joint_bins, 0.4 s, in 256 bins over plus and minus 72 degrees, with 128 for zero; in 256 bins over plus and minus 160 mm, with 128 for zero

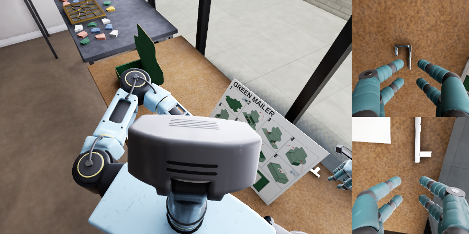R joints 60 71 -61 82 85 -90 36, 475 -458 867, -3 8 -100, 89 -46 -6, 30, tips 19 -23 131, 19 23 131, -19 23 131, -19 -22 131. L joints 97 17 -104 127 -92 77 83, 268 1 872, 0 1 -100, 89 -45 0, 22, tips 19 19 132, 19 -19 131, -19 -19 131, -19 19 131. Torso joints 653. Base. Camera -40 -27 1629, 56 25 -79, 41 -91 -1

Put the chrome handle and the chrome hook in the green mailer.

134 111 122 121 123 128 137 69 128 128 128 128 128 128 128 128 128 128 128 128 125 126 124 127 123 125 130 51 128 128 128 128 128 128 128 128 128 128 128 128 128 128 128 128
